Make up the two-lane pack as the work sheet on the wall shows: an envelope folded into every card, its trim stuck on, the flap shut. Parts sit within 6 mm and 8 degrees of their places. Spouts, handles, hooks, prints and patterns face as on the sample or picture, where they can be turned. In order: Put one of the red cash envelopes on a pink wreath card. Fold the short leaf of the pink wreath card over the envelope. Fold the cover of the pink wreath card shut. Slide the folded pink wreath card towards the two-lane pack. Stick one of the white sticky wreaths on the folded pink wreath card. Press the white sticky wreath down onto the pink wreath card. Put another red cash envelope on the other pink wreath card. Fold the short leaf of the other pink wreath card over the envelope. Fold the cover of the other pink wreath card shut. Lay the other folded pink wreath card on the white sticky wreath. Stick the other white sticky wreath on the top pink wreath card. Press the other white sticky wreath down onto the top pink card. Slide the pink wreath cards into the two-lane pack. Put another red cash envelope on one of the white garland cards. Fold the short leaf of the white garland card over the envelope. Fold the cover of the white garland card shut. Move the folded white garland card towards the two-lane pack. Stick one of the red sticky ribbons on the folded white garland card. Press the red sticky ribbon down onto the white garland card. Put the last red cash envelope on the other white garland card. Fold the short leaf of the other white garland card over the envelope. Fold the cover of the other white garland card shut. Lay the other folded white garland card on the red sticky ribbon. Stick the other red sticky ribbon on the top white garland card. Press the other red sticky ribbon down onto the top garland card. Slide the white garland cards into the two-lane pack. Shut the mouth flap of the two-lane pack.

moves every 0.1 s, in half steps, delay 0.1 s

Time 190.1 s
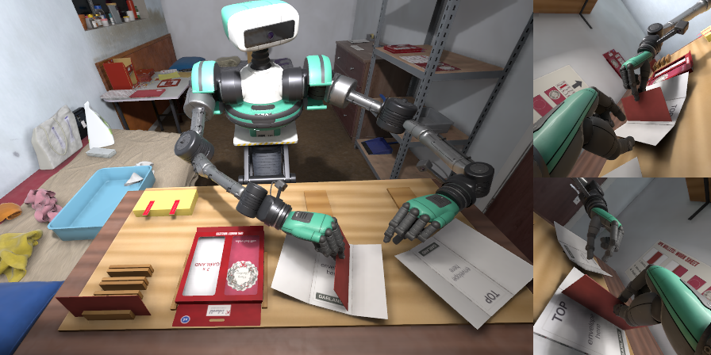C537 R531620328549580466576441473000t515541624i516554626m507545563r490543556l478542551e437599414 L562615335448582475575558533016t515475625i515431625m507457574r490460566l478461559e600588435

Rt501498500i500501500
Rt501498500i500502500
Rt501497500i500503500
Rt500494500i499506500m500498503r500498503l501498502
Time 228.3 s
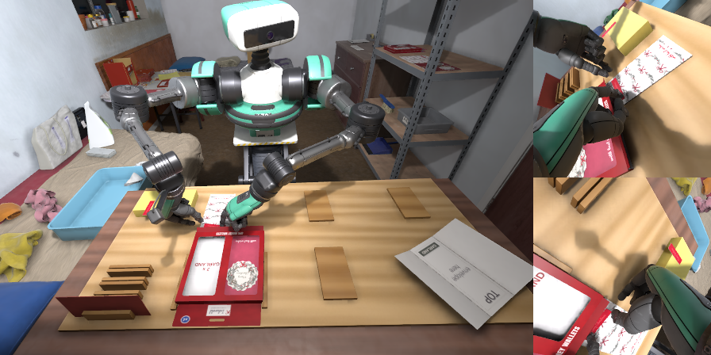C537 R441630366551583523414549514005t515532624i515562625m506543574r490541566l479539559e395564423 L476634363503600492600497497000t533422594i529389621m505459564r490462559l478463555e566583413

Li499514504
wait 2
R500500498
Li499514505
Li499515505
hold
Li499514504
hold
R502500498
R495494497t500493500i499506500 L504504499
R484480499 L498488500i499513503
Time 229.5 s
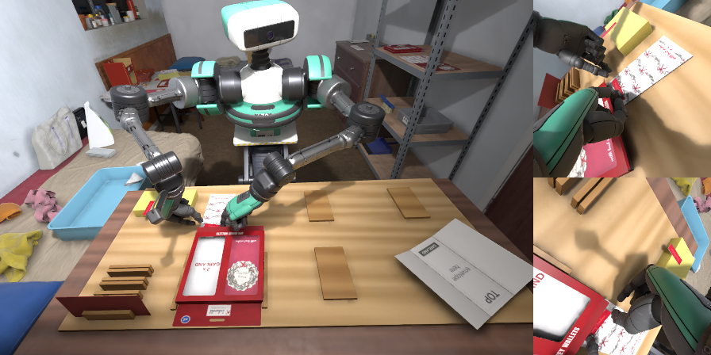C537 R441629365551583523414549514007t515531624i516563625m506543574r490541566l479539559e395564423 L476633363503600492600497497000t533422594i529391622m505459564r490462559l478463555e566583413

R468460493500492502500 L490480502
R459442484503482508500i500502500e508472501 L484478503i498509502
R458432468506468513500e536464484 L478486502i500493498
R468434454509452519500 L474498502i501489497
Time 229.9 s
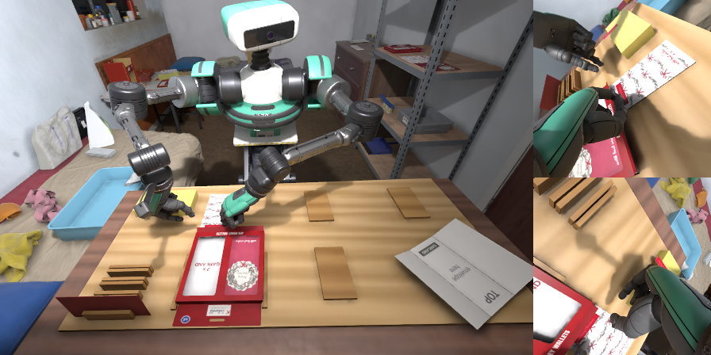C537 R433619362545584530411545505015t515526624i515568625m506543574r490541566l479539559e397560422 L473630363506599492600494497000t533422594i527402625m505459564r490462559l478463555e563580412

R478446439512440524500 L478512502i501489497
R480460428511434529500 L488520500i501494498
R478474427507432529500 L500522500
R474486429505430530500 L506518501
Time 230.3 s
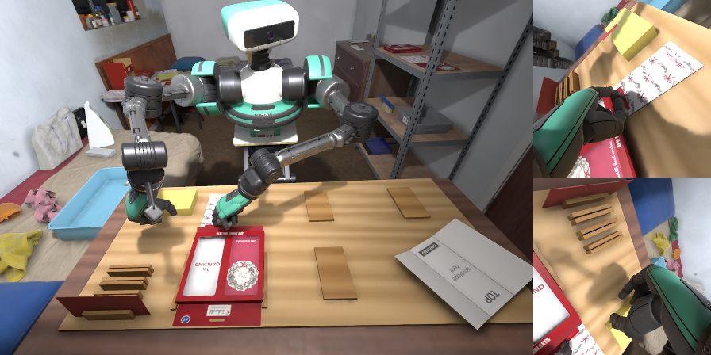C537 R427610350513586549410531469015t515526624i515568625m506543574r490541566l479539559e415557415 L470633363506599492600494497000t533422594i529391621m505459564r490462559l478463555e560582411

R469496432501430532500 L506514501i500499500
R467502430497430533500
R466504426493432532500e514498498
R467506418491432530500e506500499 Li500502501
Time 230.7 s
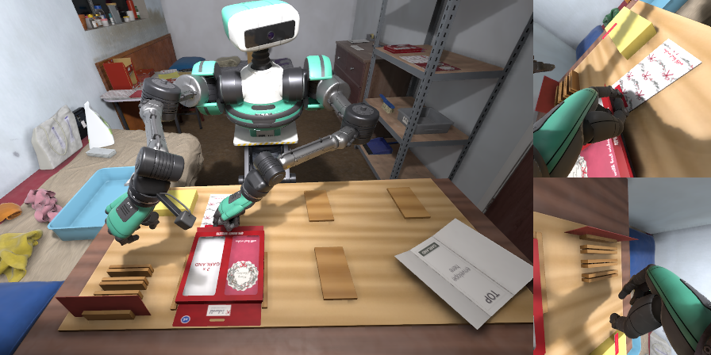C537 R420609336472585545430514430015t515526624i515568625m506543574r490541566l479539559e423559412 L471633363504600492600496497000t533422594i529388621m505459564r490462559l478463555e561583412

R469506410488430528500e500500500 L498502502i500503501
R474510403486430527500 L494488501
R479510408484432525500 L490478502
R482512424481434521500e451510508 L486476500
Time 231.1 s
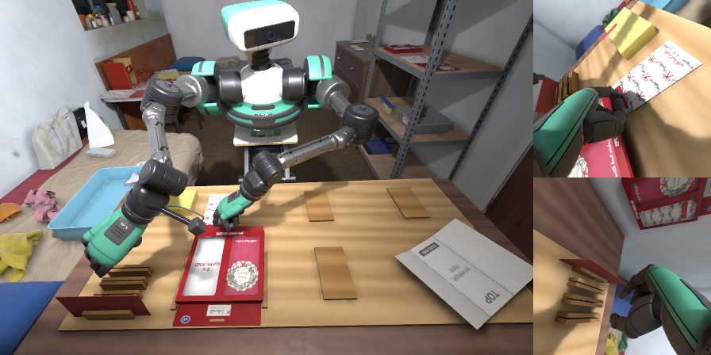C537 R413610317441579518467497406015t515526624i515568625m506543574r490541566l479539559e423560412 L470632363505600492600494497000t533422594i529391621m505459564r490462559l478463555e560582411

R485510446482444517500 L480486503
R488508465488458512500 L472498502i500499500
R495506481491474508500 L476510502
L490520500
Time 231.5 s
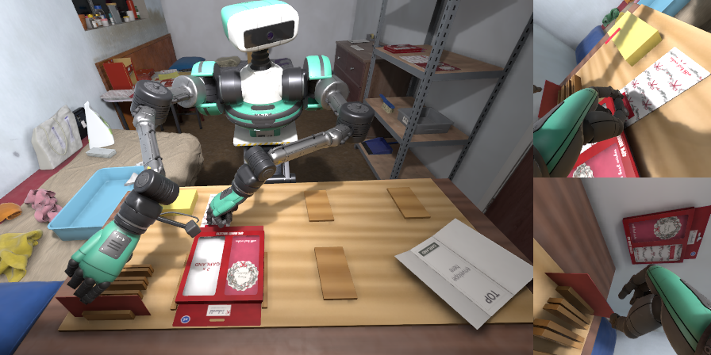C537 R410611308433573493497487401015t515526624i515568625m506543574r490541566l479539559e415560414 L465631363506599492600494497000t533422594i529390621m505459564r490462559l478463555e556581411

L502524500
L506518501e502502500
L506512501
hold
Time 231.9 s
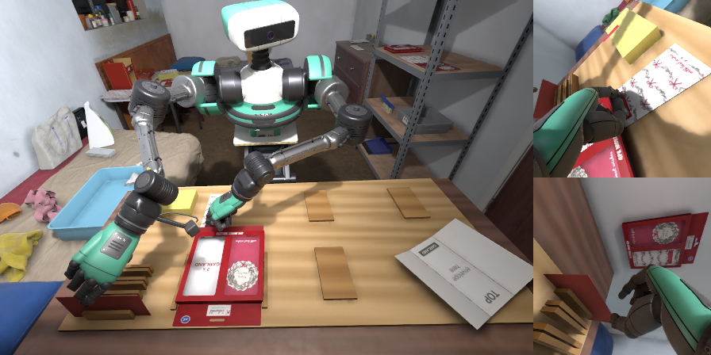C537 R411611308433573491499486401015t515526624i515568625m506543574r490541566l479539559e414560414 L466633363505600491600495497000t533422594i529388621m505459564r490462559l478463555e557582411

hold
Li500503501
L498500500i500504501
L494486501
L496474501i500505502
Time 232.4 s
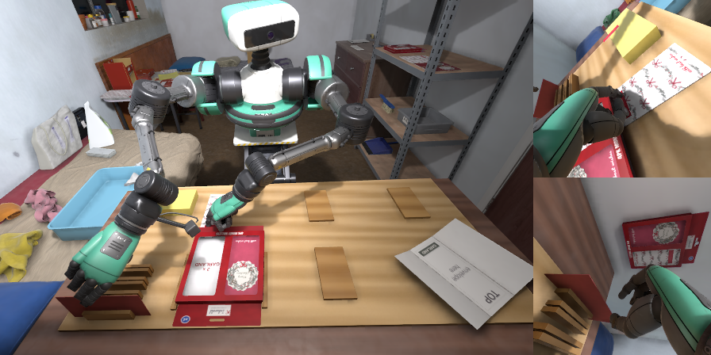C537 R411612308433573491499486401015t515526624i515568625m506543574r490541566l479539559e414560414 L466633363505600492600495497000t533422594i529389621m505459564r490462559l478463555e556582411

L504468501
L522462500i500499500
L546452499
L559448499
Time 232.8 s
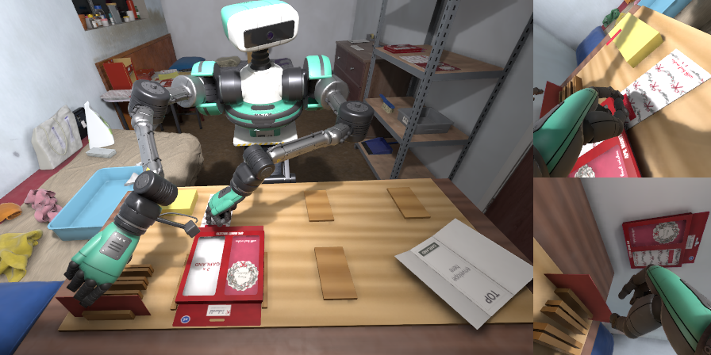C537 R410612308433573491499486401015t515526624i515568625m506543574r490541566l479539559e414560414 L468627363506599491600494497000t533422594i529391622m505459564r490462559l478463555e560579411

L557458499
L538474500e529484505
hold
hold
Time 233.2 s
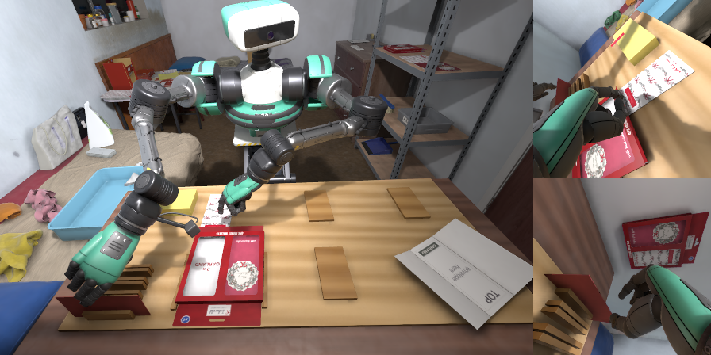C537 R411612308433573491499486401015t515526624i515568625m506543574r490541566l479539559e414560414 L477620363506599491600494498000t533422594i529390622m505459564r490462559l478463555e567576413

hold
L500498500
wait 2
R498498502
hold
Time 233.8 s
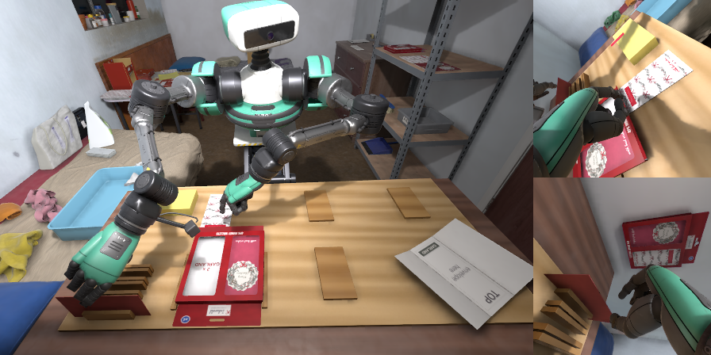C537 R410612308433573491499486401015t515526624i515568625m506543574r490541566l479539559e414560414 L477619363506599492600494497000t533422594i529390622m505459564r490462559l478463555e567576412

hold
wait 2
Lt499506508i498500500
Lt497527523i494501501m500500503r500500501
Lt490564531i491503502m501498507r500500502l500500501
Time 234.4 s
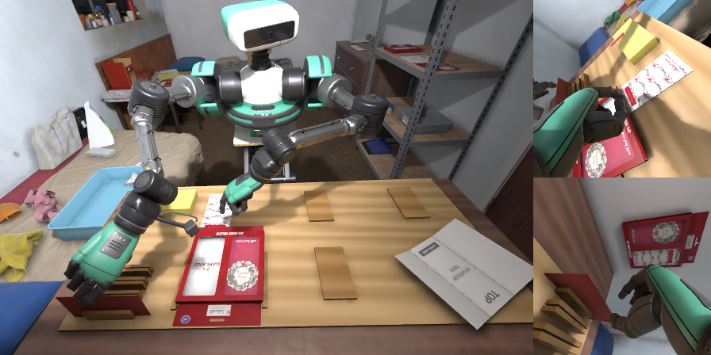C537 R410612308433573491499486401015t515526624i515568625m506543574r490541566l479539559e414560414 L477619363506599492600494497000t533425599i528390622m505459564r490462559l478463555e566576412

Lt487574522i490504502m501499507r500499505l501499503
Lt486561506i493503501m501499505
Lt490535496m500498504l501500502
Li498501500l500500501
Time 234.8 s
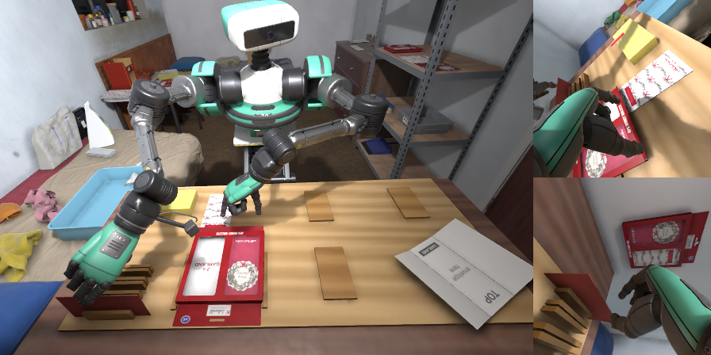C537 R410612308433573491499486401015t515526624i515568625m506543574r490541566l479539559e414560414 L477619363506599492600494497061t519502626i517394623m506458572r490462563l479462557e566576412

Lr500499501l500500501
hold
Lr500499501l501499501
Lr500499501
Lr500499501l500499501
hold
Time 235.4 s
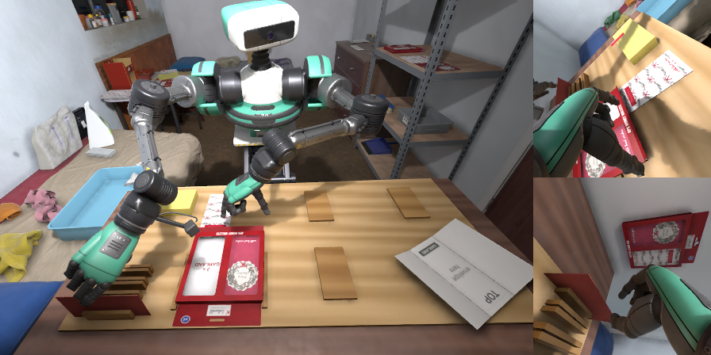C537 R410612308433573491499486401015t515526624i515568625m506543574r490541566l479539559e414560414 L477619363506599492600494497071t515512623i515395624m506456574r490460565l479461559e566576412

Lr500500501
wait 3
R500504500t500505500i500496500 L513494492501496506500t500490502i500511502
R500512500 L529488479501490516500
R502524500i500496500 L554482457501482528500t500492501i500509501
R502532500t500503500i500496500e497526496 L576480441500476538500t500496500i500506500
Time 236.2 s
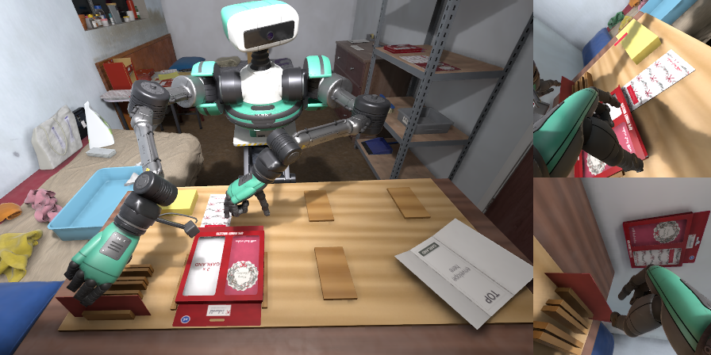C537 R410613308433573491498486401009t515530624i515565625m506543574r490541566l479539559e414561414 L480618360499600492600501502058t515504625i515404625m506456574r490460566l478461560e572578414

R502532500500498500500t500503500i500496500 L593484426499472543500t500497500i500505500
R500530500i501495500 L601494421497472543500t500496500i500506500
R500518500t500503500i501495500 L602500419495474541500t500496500i500506500e546544533
R500510500t500503500i501495500 L602504419493474542500t500496500i500505500e533544531
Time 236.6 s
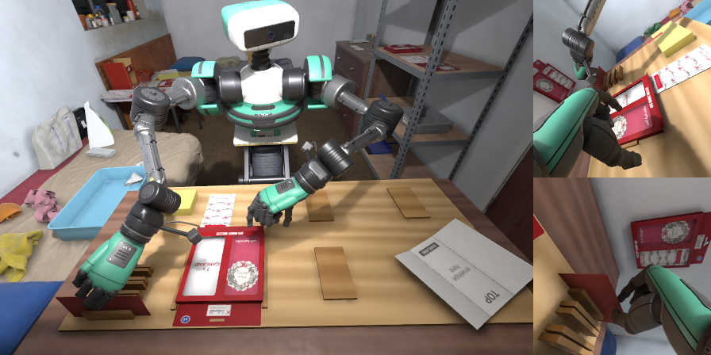C537 R410620308433573491499487401004t515533624i516560625m506543574r490541566l479539559e413565414 L497615346472595488594530519050t515499625i515411625m506456574r490460566l478461560e584587421

Rt500503500i500495500 L597508424491472542500t500496500i500505500e525548528
Rt500503500i500495500 L587512433489472542500t500496500i500505500e514552526
Rt499503500i500495500 L565514451489478534500t500496500i500505500e507544521
Rt500504500 L542508469492484524500t500496500i500505500e502532514
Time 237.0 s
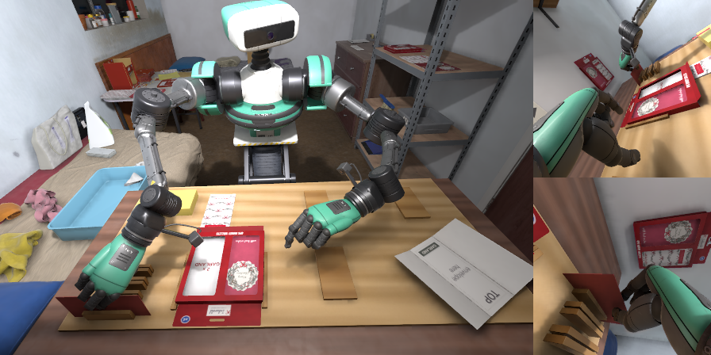C537 R410620307433573490499486401000t515536624i516554626m506543574r490541566l479539559e414566414 L513616332451584478579553531043t515495625i515417625m506456574r490460566l478461560e587594425

R500494502t500504500 L518506487t500497500i500505500
R500484502t500504500 Lt500497500i500505500
R501464504t500502499i501494498r500500499 Lt500497500i500505500
R503446508500498500500t501506497i502490496m500500498r500500497l500501498 Lt500496500i500505500
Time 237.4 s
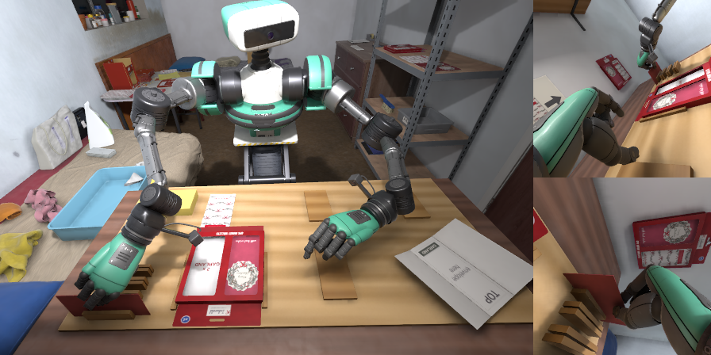C537 R411618308433573490499486401000t515539625i516552626m506543574r490541566l479539559e413564414 L518617327444578471570563534035t515490625i515424625m506456574r490460566l478461560e587598427

R521438515502492500500t501510496i502487495m500500497l501500497 Lt500496500i500505500
R542440524504486497500i502489496m500500497r500500497l501501497 Lt500496500i500505500
R574456533507474495500m500500497r500500497l501501497 Lt500495500i500505500
R600470541509464494500m500500497e477462520 Lt500495500i500505500
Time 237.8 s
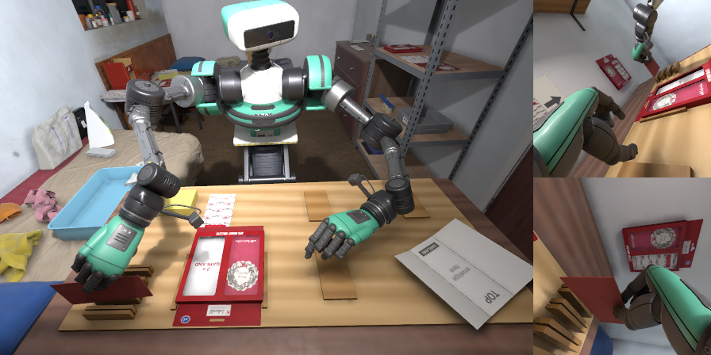C537 R416607311434574487506488401000t515539624i517550625m506543571r490541563l479539556e408557417 L518617328445578471570563534028t515486625i515430625m506456574r490460566l478461560e587598427

R614482542509454494500m500500497r500500497l500500498e479470518 Lt500495500i500505500
R614486538509448494500m500500497l500500498e480478515 Lt500495500i500505500
R608492529509440494500m500500497r500501497l500500498e480490513 Lt500495500i500505500
R601494522509434494500e480498511 Lt500494500i500505500
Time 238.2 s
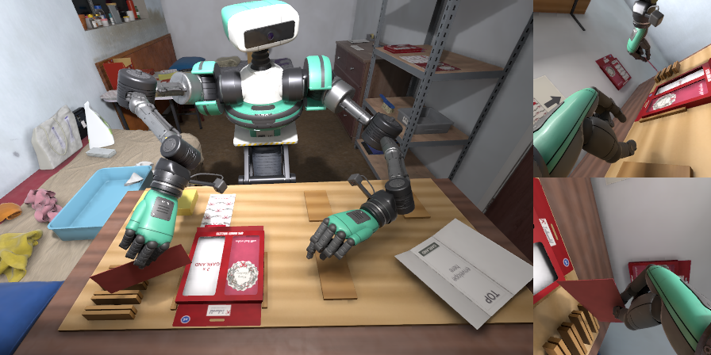C537 R439604318444578472537493407000t515539624i517550625m506543567r490541560l479540554e404552420 L518617328445578471570563534019t515480625i516436626m506456574r490460566l478461560e587598427

R596496517510430496500m500500497r500501497l500501498e485504506 Lt500494500i500505500
R591500514507428495500e486512504 Lt500494500i500505500
R585500511505426491500e488520500 Lt499494500i500505500
R579498510500428488500t502511496i501490496m500501499r500501499l500501499 Lt499494500
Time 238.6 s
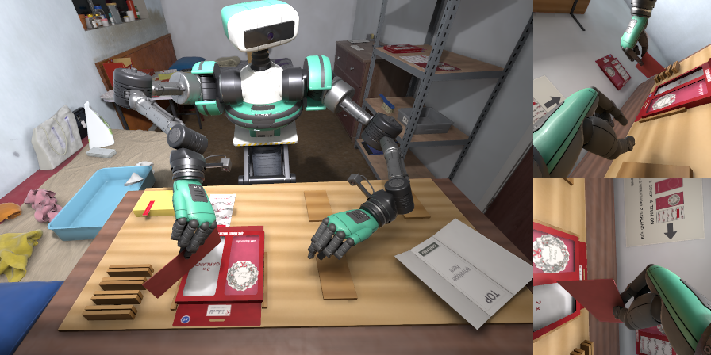C537 R458603321464581454576496435000t515539624i517550625m507543564r490542557l478541551e402554421 L518617328445578471570562534009t515473625i516442626m506456574r490460566l478461560e587598427

R566500510495430483500 Lt500494500
R560500509492430477500 Lt500494500
R556500505492430475500 Lt500494500
R555502501492432473500 Lt501496499i501504499
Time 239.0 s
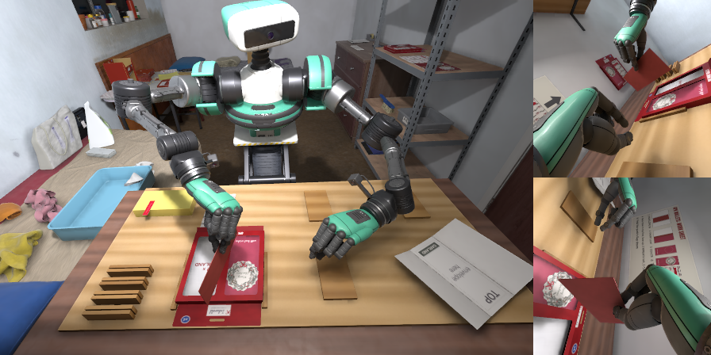C537 R473603323499582442596485477000t515539624i517550625m506544563r490543556l478542551e399567420 L518617328445578471570563534000t515466625i516444626m506456574r490460566l478461560e587598427

R555502501492432473500 Lt500497500i500499500
R555506503492434473500 Lt500499500i500499500
R560510511492440473500
R563518516492450477500
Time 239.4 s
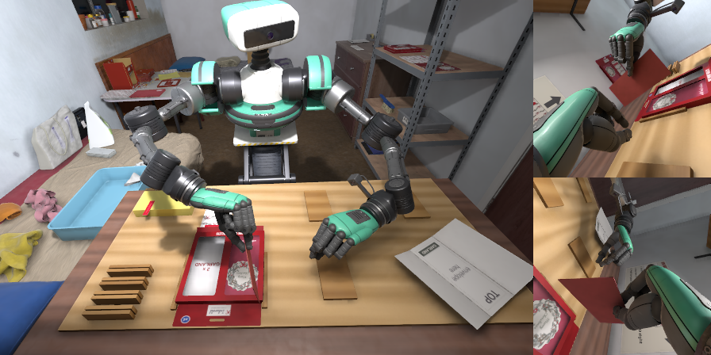C537 R486603324539575447592468523000t515539624i517550625m506544563r490543556l478542551e411582414 L518617328445578471570562534000t515462625i516444625m506456574r490460566l478461560e587598427

R553520518495468483500
R539518516498482488500
R520510509e512504498
hold
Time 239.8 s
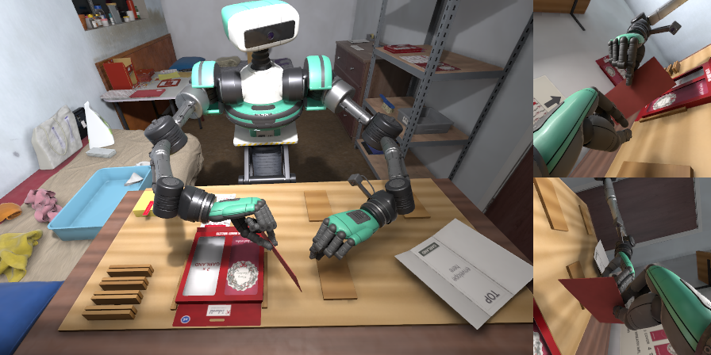C537 R496606327558568455581458542000t515539624i517550625m506544563r490543556l478542551e420586412 L518617328445578471570562534000t515462625i516444626m506456574r490460566l478461560e587598427

R500500500
hold
hold
B500502500
B500508500
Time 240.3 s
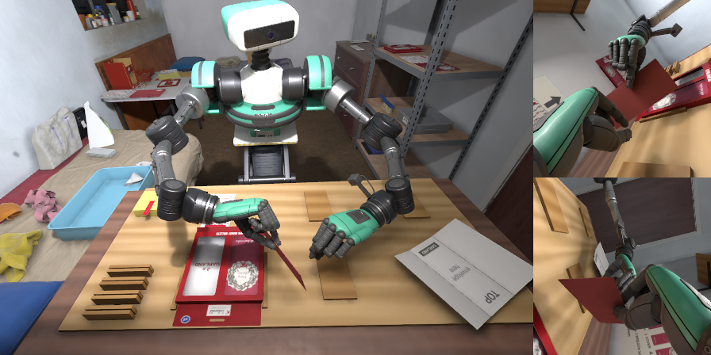C537 R497607327558568455581459542000t515539624i517550625m506544563r490543556l478542551e420586412 L518617328445578471570563534000t515462625i516444626m506456574r490460566l478461560e587598427

B500518499
B500528499
B500537498
B501545499
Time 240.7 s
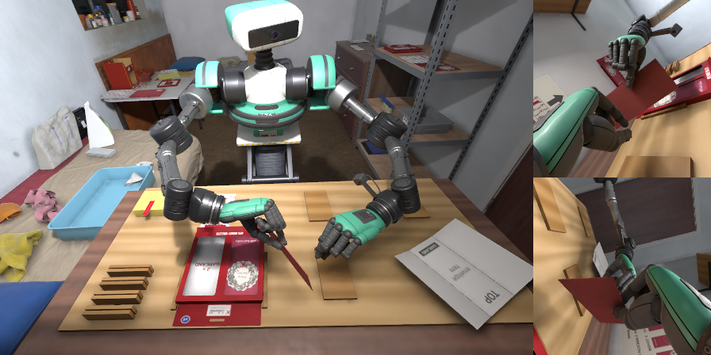C537 R504607327558568455581458541000t515539624i517550625m506544563r490543556l478542551e429586413 L525617328445578471571562534000t515462625i516444626m506456574r490460566l478461560e597598427

B501552498
B501558498
B500563497
B500568497
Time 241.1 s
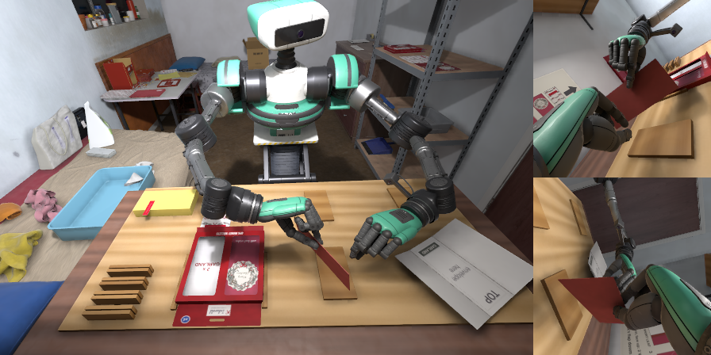C537 R524607327558568455581458541000t515539624i517550625m506544563r490543556l478542551e451586413 L545617327445578471571562533000t515462625i516444626m506456574r490460566l478461560e619598426

R502498502 B500570497
B501571497
B501571497
B501570497
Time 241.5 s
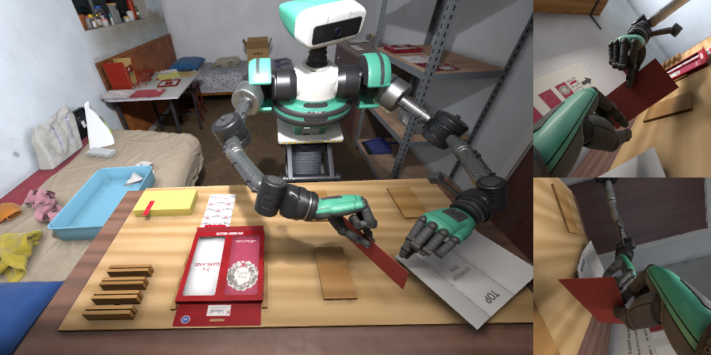C537 R551607327557568454582459540000t515539624i517550625m506544563r490543556l478542551e479586413 L572617326444578472571563533000t515462625i516444626m506456574r490460566l478461560e647598425

B501567497
B501563498
L498498500 B500557498
B500551498
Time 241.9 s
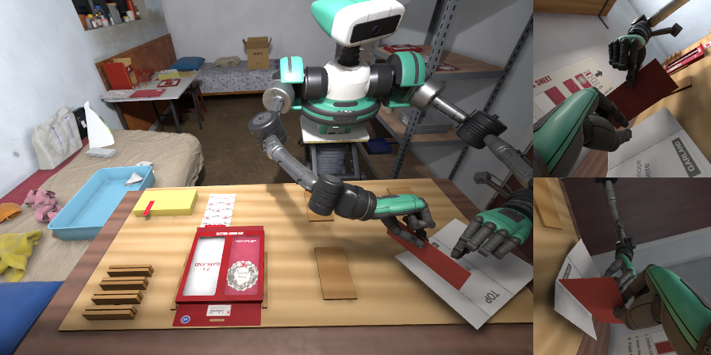C537 R576607326557568454582459540000t515539624i517550625m506544563r490543556l478542551e504586412 L598617325444578472571563532000t515462625i516444626m506456574r490460566l478461560e672598423

B500543498
B500535499
B500525499
B500516499
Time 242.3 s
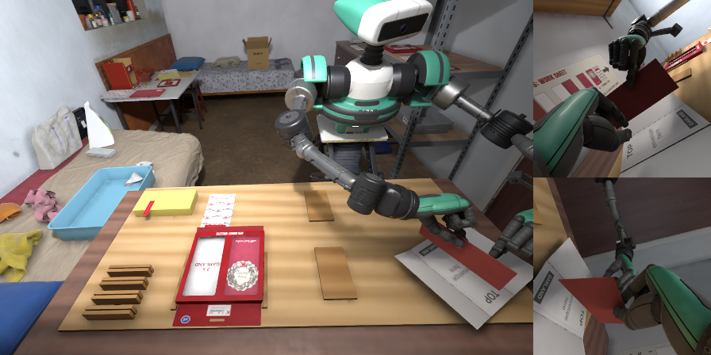C537 R592607325556568454582459539000t515539624i517550625m506544563r490543556l478542551e518586412 L614617325444578473571563532000t515462625i516444626m506456574r490460566l478461560e686598423

hold
hold
hold
hold
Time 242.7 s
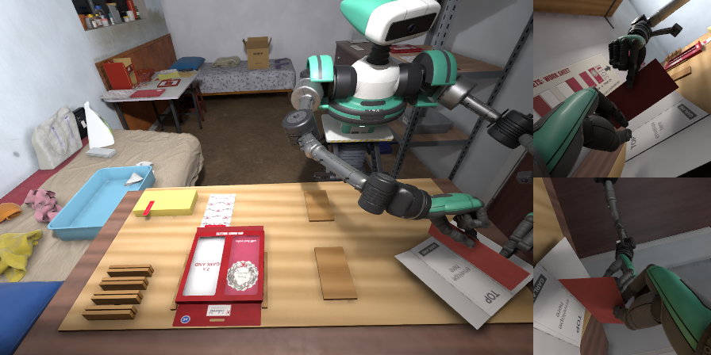C537 R594607325556568454582459539000t515539624i517550625m506544563r490543556l478542551e520586412 L615617325444578473571563532000t515462625i516444626m506456574r490460566l478461560e688598422

hold
hold
R504508501501500496500
R509518503504500489500
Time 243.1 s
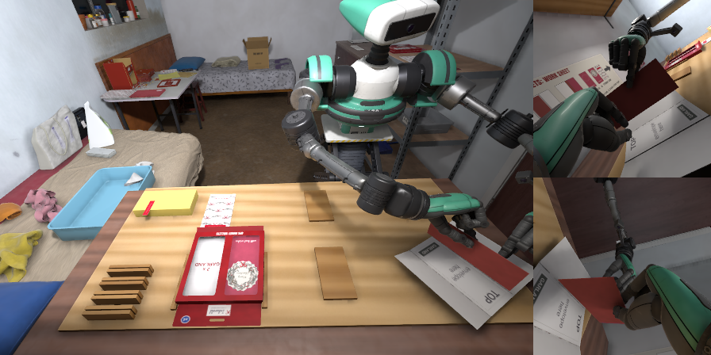C537 R594607325557568454582459539000t515539624i517550625m506544563r490543556l478542551e520586412 L616617325444578473571563532000t515462625i516444626m506456574r490460566l478461560e688598422

R517536507509502480500
R526546510512502476500
R524552510512502476500
R519544507509502480500
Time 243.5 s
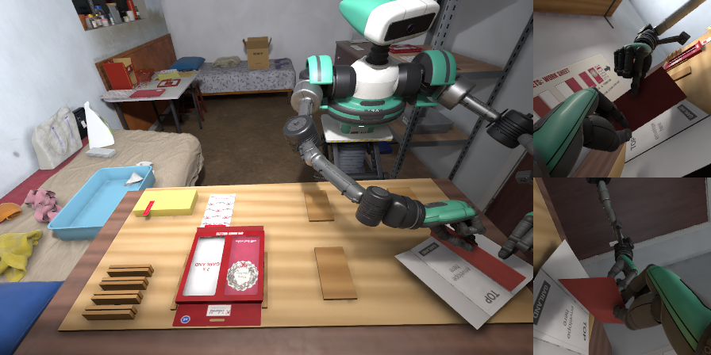C537 R598614327565563458576446535000t515539624i517550625m506544563r490543556l478542551e523594414 L615617325444578473571562532000t515462625i516444626m506456574r490460566l478461560e688598422

R511530504506502489500e519530505
R505516503e515518504
R500506502e508508501
Rt503511496i501491496m500501499e502502500
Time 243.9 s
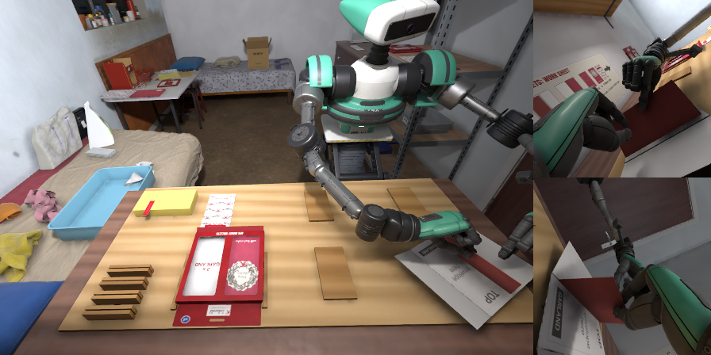C537 R600620327569560459572439532000t515539624i517550625m506544563r490543556l478542551e526598415 L615617325444578473571562532000t515462625i516444626m506456574r490460566l478461560e688598422

hold
hold
hold
hold
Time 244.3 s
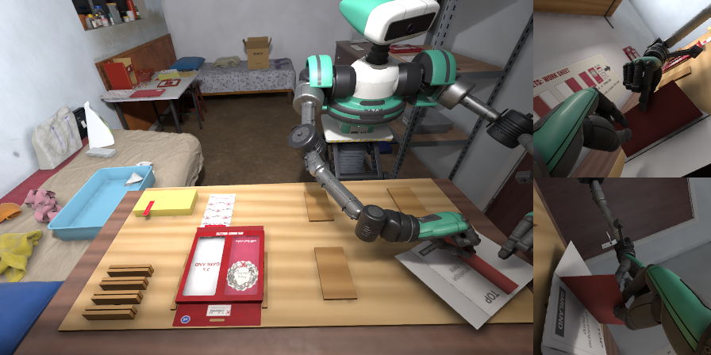C537 R600620327569560459572439532000t515540623i517551625m506545562r490543556l478542551e526599415 L615617325444578473571563532000t515462625i516444626m506456574r490460566l478461560e688598422

hold
R498498500
hold
hold
hold
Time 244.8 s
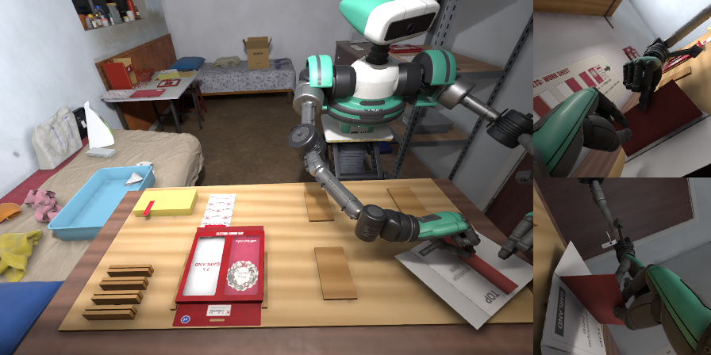C537 R600620327569560459573439532000t515540623i517551625m506545562r490543556l478542551e525599415 L615617325444578473571563532000t515462625i516444626m506456574r490460566l478461560e688598422

Rt501505498i501495498
Rt500499500i500499500
R504494501i500501500 L500498500
R504490501t500499500i500501500
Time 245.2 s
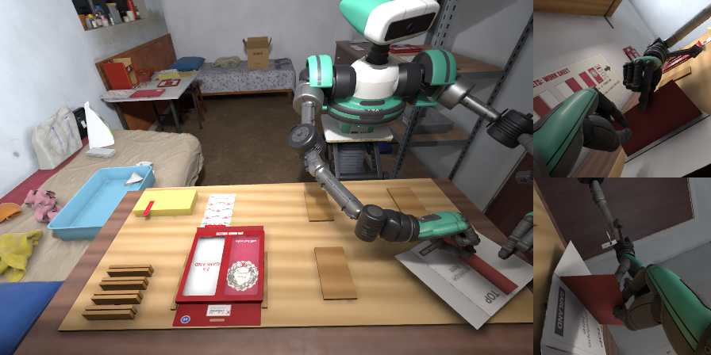C537 R600619328569560459573439532000t515538624i517552626m506545562r490543556l478542551e525599415 L615617325444578473571562532000t515462625i516444626m506456574r490460566l478461560e688598422

R498492498498500502500t501498500i500502500
R487502494497500507500t500497500i499503500
R480512491494500513500t500491500i498511499m500499504r500500503l500499503
R480520491491500518500t500488501i499515500r500499504
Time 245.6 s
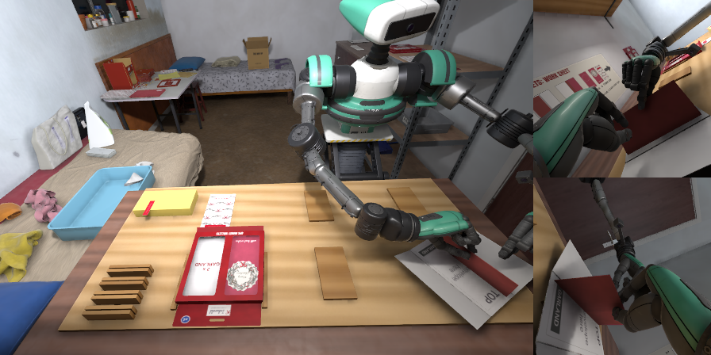C537 R599620327566562458575443534001t515534624i516555625m507545563r490542557l478542551e525597414 L615617325444578473571563532000t515462625i516444626m506456574r490460566l478461560e687598422

R482524491489500520500t500491500m500499507r500497504l501498506
R482528491489500520500t500496500m500500504r500498505l501499503
R485528492491500518500r500500504l501498503
R485526494492500515500m500500502r500500504l501499503 L498502500
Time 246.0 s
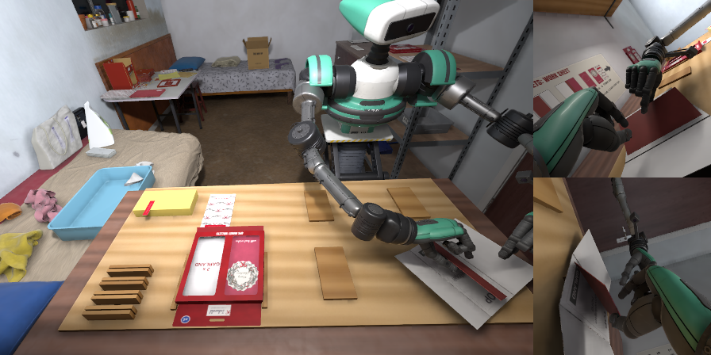C537 R595625325559567454581455537015t515526624i516568625m507544569r490540562l478540556e525596414 L615617325444578473571563532000t515462625i516444626m506456574r490460566l478461560e687598422

R485516492496500511500 L485510494500498500500
R482506491501504506500m500500502r500500502 L469522487
R480490487514512496500m500500502l500500501 L456538481500496500500
R473480482527520490500m500500502 L452550477498494500500
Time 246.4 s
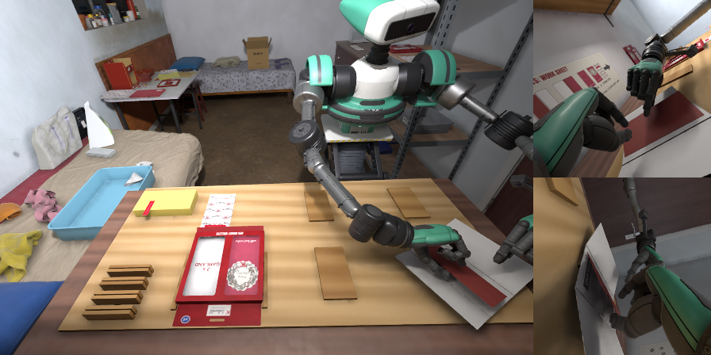C537 R591627323553570453584459534016t515526624i516568625m507544571r490540566l479539559e525595414 L610621322444578472571563533000t515462625i516444626m506456574r490460566l478461560e683600420

R462472480538530482500m500500502 L465552483
R453474483547538478500m500500502 L483544493
R436482492553544477500e427508522 L496526499
R425492500553544477500e418508529 L498514500
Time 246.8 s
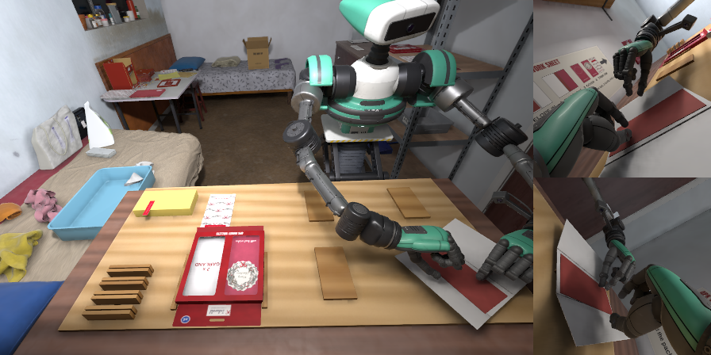C537 R582623319553576462582443498015t515526624i516568625m507544574r490540566l479539559e518595415 L606629320444577470570563533000t515461624i516444626m506456574r490460566l478461560e677604419

R428506506545538479500e426512532
R445518509536530482500
R473532510524518488500 Lt500503501
R495536509513508494500 Lt500504501
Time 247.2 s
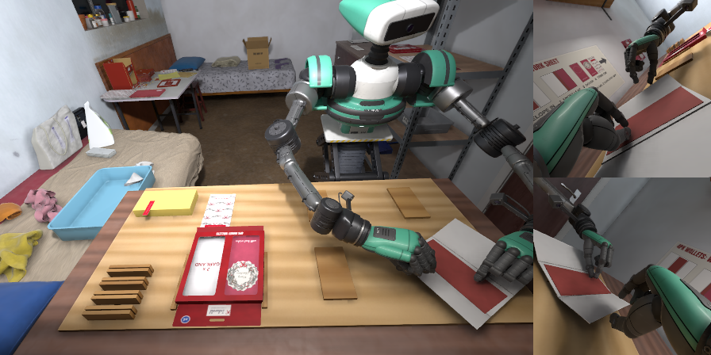C537 R571626321555579471571438466015t515526624i516568625m507544574r490540566l479539559e506598421 L606629320444577470570563533000t515459624i516444626m506456574r490460566l478461560e677604419

R512532510
R516522510 Lt500505501
R513512508 Lt499506501
R511502502 Lt499507501
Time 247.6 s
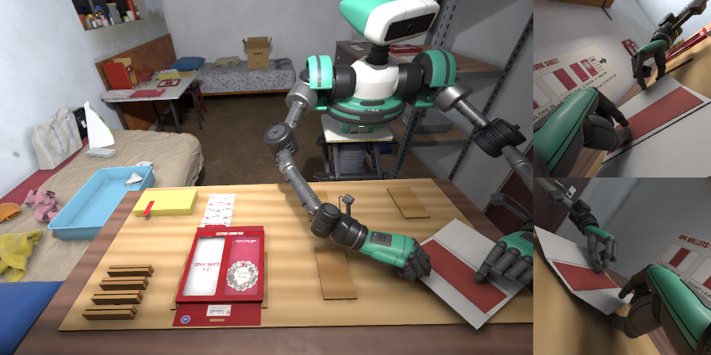C537 R573631323555579472570438464015t515526624i516568625m507544574r490540566l479539559e506601422 L606629320444577470570563533000t515460624i516444626m506456574r490460566l478461560e677604419

R508488501
R512476502 Lt499507502
R523460502
R539448502 Lt499507502
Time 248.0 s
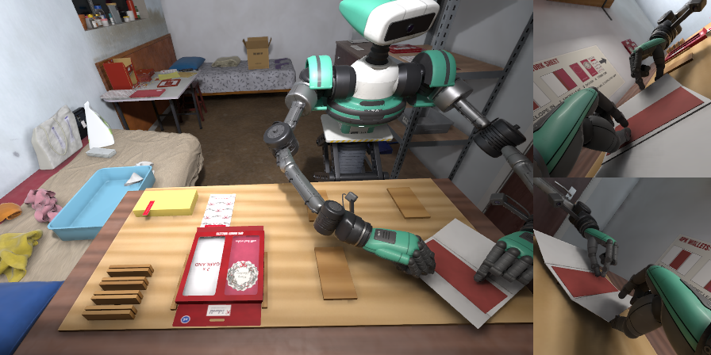C537 R576627323555579472570438464015t515526624i516568625m507544574r490540566l479539559e506599422 L605629320444577470570563533000t515461624i516444626m506456574r490460566l478461560e677604419

R555448501e504472489
R565460504e510476486 Lt499508502
R570474509e515486490
R567488514498500498500e513494492
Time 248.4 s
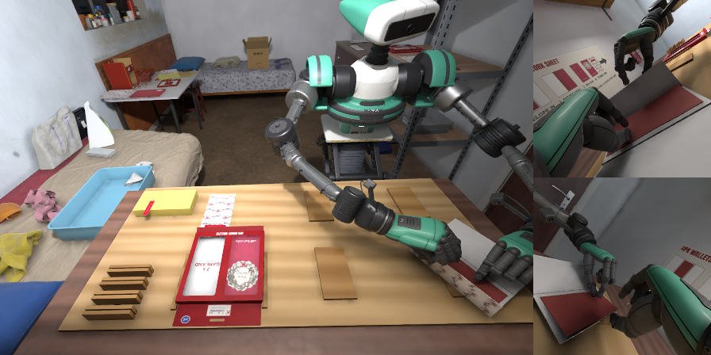C537 R588619324555579472570438464015t515526624i516568625m507544574r490540566l479539559e508595419 L606629320444577470570563533000t515461624i516444626m506456574r490460566l478461560e677604419

R551496514e508498497
R532502513e504502499
R515502506 Lt500508502
hold
